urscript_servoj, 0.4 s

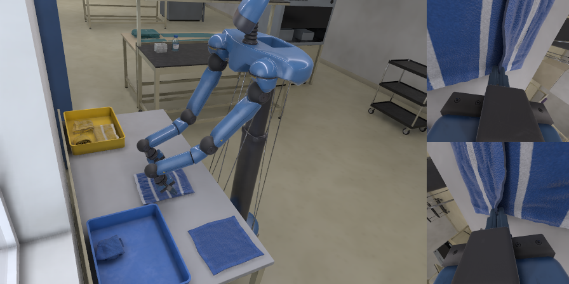R joints -11 23 53 7 -111 -78, 421 -123 850, -58 1 -81, 81 -1 -58, 5. L joints -12 31 40 7 -106 -79, 449 110 850, -58 1 -82, -82 1 58, 3. Torso joints 796. Base. Camera 971 1324 2045, -44 -72 -54, -88 45 11
servoj([-0.1908, 0.4098, 0.9250, 0.1256, -1.9428, -1.3568]) # right
rq_move(241) # right
servoj([-0.2110, 0.5432, 0.7036, 0.1211, -1.8524, -1.3734]) # left
rq_move(248) # left
set_torso([0.796])
set_base([0.000, 0.000, 0.0000])

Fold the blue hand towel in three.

servoj([-0.1922, 0.3753, 1.0002, 0.1193, -1.9389, -1.3538]) # right
rq_move(176) # right
servoj([-0.2129, 0.4972, 0.8050, 0.1168, -1.8658, -1.3671]) # left
rq_move(199) # left
set_base([0.000, 0.000, 0.0002])
